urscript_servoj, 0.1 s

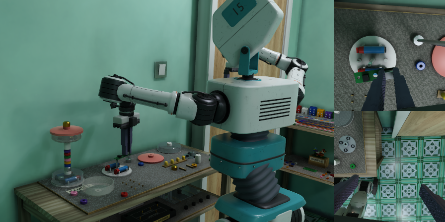R joints 121 58 -92 98 -70 111 -137, 420 -320 317, 0 0 -100, 0 -100 0, 128. L joints 105 48 -113 95 -80 77 -115, 490 270 97, 0 -1 -100, 36 -93 1, 17. Torso joints 364. Base. Camera -855 1059 621, 78 -58 -21, -59 -81 3
servoj([2.1119, 1.0207, -1.6106, 1.7066, -1.2183, 1.9415, -2.3942]) # right
rq_move(0) # right
servoj([1.8354, 0.8445, -1.9780, 1.6596, -1.4039, 1.3460, -2.0093]) # left
rq_move(222) # left
set_torso([0.364])
set_base([0.000, 0.000, 0.0000])

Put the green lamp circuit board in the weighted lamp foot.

servoj([2.1103, 1.0217, -1.6115, 1.7077, -1.2192, 1.9399, -2.3944]) # right
servoj([1.8258, 0.8497, -1.9665, 1.5991, -1.4063, 1.3623, -2.2011]) # left
rq_move(255) # left
